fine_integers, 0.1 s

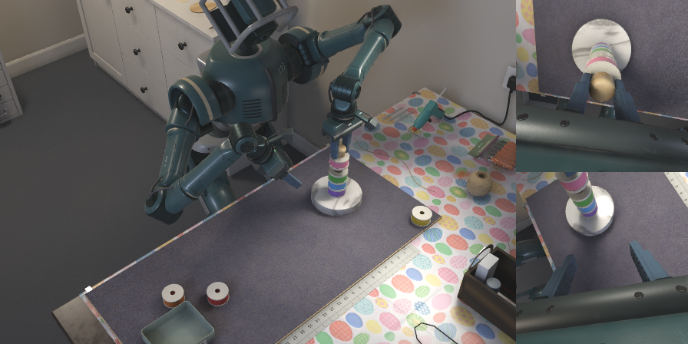R 399 -154 204, 16 57 -80, 96 -28 0, 76. L 416 19 197, -1 -1 -100, 2 -100 1, 32. Base. Camera 1290 -956 1306, -58 45 -67, 64 77 -3
39902,-15407,20366,-21318,-16064,-7057,7600,41622,1916,19705,31333,240,-122,3215,0,0,0

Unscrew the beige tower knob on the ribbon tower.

39926,-15401,20361,-21316,-16061,-7060,7600,41672,1822,19804,30396,7363,-154,2115,-25,7,-1
